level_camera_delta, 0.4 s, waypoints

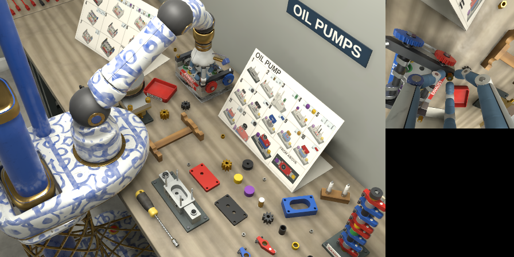R 43 1119 1255, 0 100 -1, -84 0 -55, 21, tips 0 -18 147, 16 9 146, -16 9 147. Base. Camera 1236, 0 74 67, 100 -1 0

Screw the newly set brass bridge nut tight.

R500500500500494500485t500507500i493496500m507496499 B500499500
